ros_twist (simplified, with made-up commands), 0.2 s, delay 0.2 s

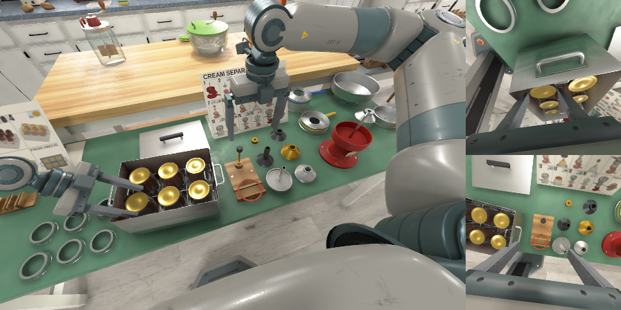R 463 -200 287, -1 0 -100, 0 -100 0, 128. L 428 189 141, -13 -65 -75, 98 -20 0, 74. Base. Camera 126 -23 653, 58 -19 -79, -32 -95 0

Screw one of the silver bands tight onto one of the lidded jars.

right_twist: {linear: {x: 0.000, y: 0.000, z: 0.000}, angular: {x: 0.00, y: 0.00, z: 0.00}}
right_gripper: {position: 0.128}
left_twist: {linear: {x: 0.003, y: -0.001, z: 0.044}, angular: {x: 0.00, y: 0.00, z: 0.00}}
left_gripper: {position: 0.081}
cmd_vel: {linear: {x: 0.000, y: 0.000}, angular: {z: 0.00}}
